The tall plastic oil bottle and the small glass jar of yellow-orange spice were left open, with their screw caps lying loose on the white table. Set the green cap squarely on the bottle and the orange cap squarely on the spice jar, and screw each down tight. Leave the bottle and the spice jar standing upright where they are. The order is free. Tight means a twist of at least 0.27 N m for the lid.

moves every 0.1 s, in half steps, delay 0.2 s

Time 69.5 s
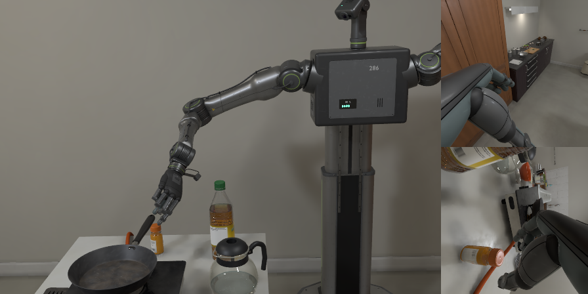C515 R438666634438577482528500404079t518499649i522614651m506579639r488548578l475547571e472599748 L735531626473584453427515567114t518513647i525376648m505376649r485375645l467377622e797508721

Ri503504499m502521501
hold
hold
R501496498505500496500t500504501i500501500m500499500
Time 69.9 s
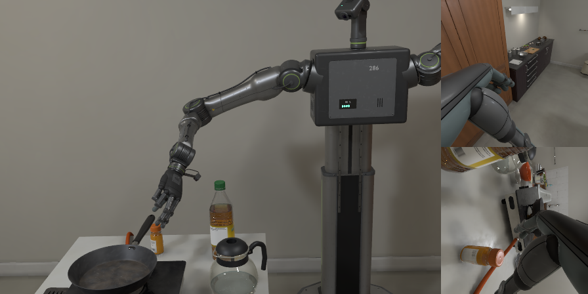C515 R438666634438577482528500404114t517487647i528621649m508624650r488548578l475547571e472599748 L735531626473584453427515567114t518513647i525376648m505376649r485375645l467377622e797508721

R501494496512500493500t500508501i500499499m500495499
R498494492516498487500t500511501i500495500m500491500
R498496492520496482500t500511500i500491500m500489500
R497494491521492476500t500511500i500490500m500489500
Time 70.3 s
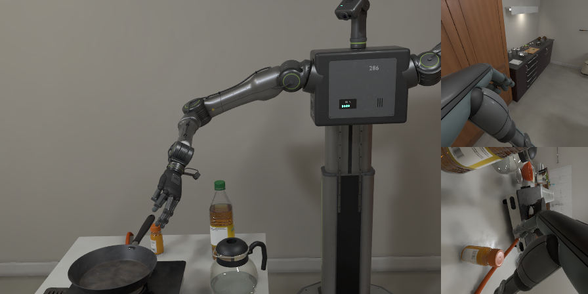C515 R438666633442581487528505404102t518497648i528616650m508618649r488548578l475547571e472598745 L735531626473584453427515567114t518513647i525376648m505376649r485375645l467377622e797508721

R496490492522490471500t500511500i500490500m500489500
R493486496521486466500t500511500i500491500m500489500
R493484500517484463500t500511500i500490500m500489500
R492484502513482463500t500510500i500490500m500489500
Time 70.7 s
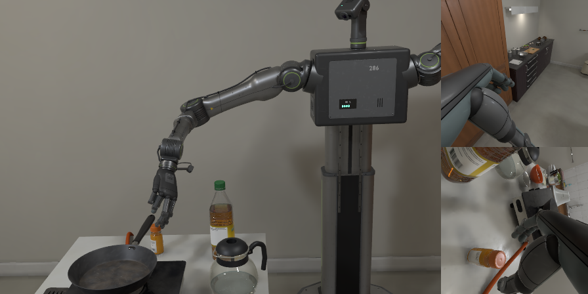C515 R438666632456589495535512407079t518509648i528605650m508606649r488548578l475547571e470596737 L735531626473584453427515567114t518513647i525376648m505376649r485375645l467377622e797508721

R489486502509480462500t500509500i500490500m500489500
R488492504509480462500t500508500i500490500m500494500
R487500505507482464500t500502500i500495500m500495500
R489510505505484467500t500502500i500496500m500496500
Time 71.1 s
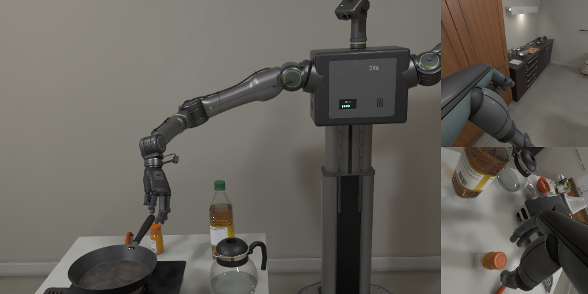C515 R436664632478597498548509413054t518520648i528593650m508592649r488548578l475547571e470596728 L735531626473584453427515567114t518513647i525376648m505376649r485375645l467377622e797508721

R491520506503486473500t500502499i500497499
R494530506505488479500t501511498i500492498m500494498r500501498l500500498
R497536505503492485500t501500500i500499500m500499500r500500501l500500501
R501536503t500498500i500502500m500501500r500500501l500500501
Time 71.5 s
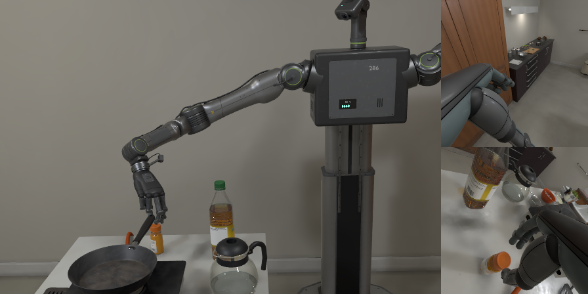C515 R435668633496600499557501418045t518525647i528587649m508588649r488548578l475547570e472601715 L734531626473584453427515567114t518513647i525376648m505376649r485375645l467377622e797508721

R501530503502498497500
R501518503
hold
hold
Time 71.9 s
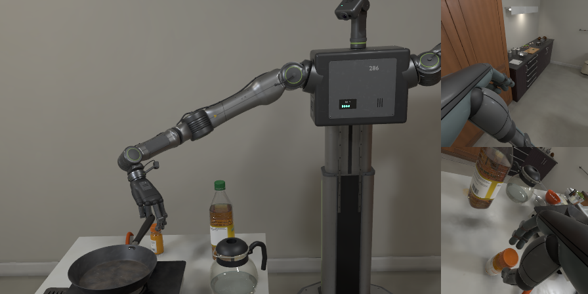C515 R435674633500600500559500419048t518523647i528588649m508589649r488548579l474547571e474604708 L734531626473584453427515567114t518513647i525376648m505376649r485375645l467377622e797508721

R503498502
hold
Rt500501500i500499500m500499500
Rt500504500i500496500m500495500
hold
Rt500504500i500496500m500495500
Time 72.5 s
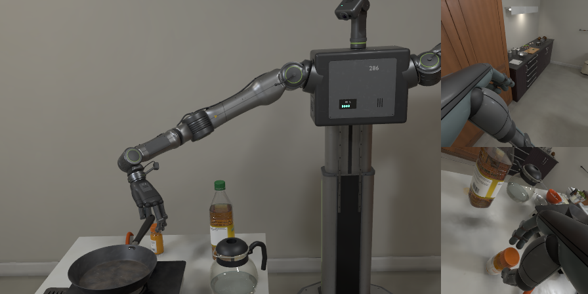C515 R435674633500600500559500419046t518524647i528587649m508587649r488548579l474547571e474604708 L734531626473584453427515567114t518513647i525376648m505376649r485375645l467377622e797508721

Rt500503500i500496500m500495500
hold
Rt500503500i500496500m500495500
Ri500496500m499500500
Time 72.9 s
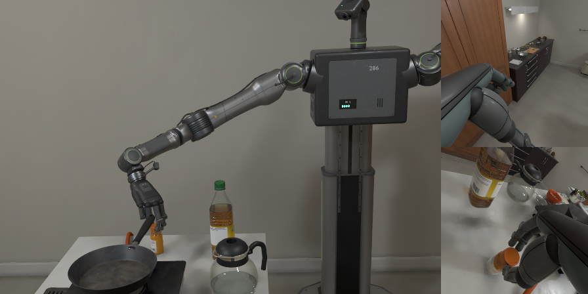C515 R435674633500600500559500419036t518528648i528582649m508581649r488548579l474547571e474604708 L734531626473584453427515567114t518513647i525376648m505376649r485375645l467377622e797508721

Rt500498500m500501500
Rt500505499i500499500m500497499
Rt501518496i499493498m500490497r500500497l500500497
Rt502526493i499490497m500487495r500500496l501500497
Rt502523494m499489496
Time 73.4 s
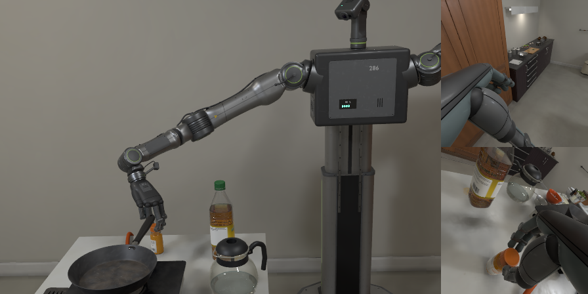C515 R435674633500600500559500419033t518529647i528580649m507579649r488548578l474547571e474604708 L734531626473584453427515567114t518513647i525376648m505376649r485375645l467377622e797508721

Rt502524494i499489497m499487496r500500496l501501497
Ri498488497
Rt502524493r500500497l501501497
Rt502525493m500487495r500501497l500501497
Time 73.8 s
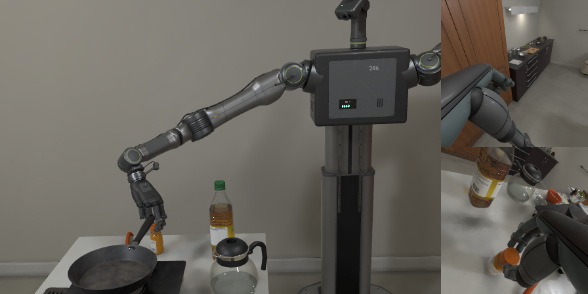C515 R435674633500600500559500419031t519531648i529579649m507579649r488548573l475548566e474604708 L734531626473584453427515567114t518513647i525376648m505376649r485375645l467377622e797508721

Rt502526492r500501497
Rt502527492i498487496m500486494r500501497l500500497
R502506501r500501497l500501497
R503514502t502528491i498486496m500485494
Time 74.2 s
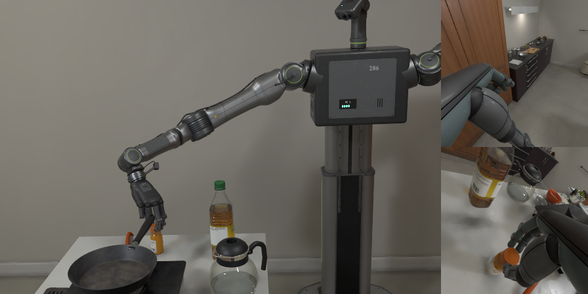C515 R435674633500600500559500419031t519531648i528579649m507579649r489549570l475549563e474604708 L734531626473584453427515567114t518513647i525376648m505376649r485375645l467377622e797508721

R503520502t502530490i498486496m500485494r499501498
R502522504500504500500t502533489i498485496m500484494r499502499
R501522503500520500500r499502499
R501522503500540500500
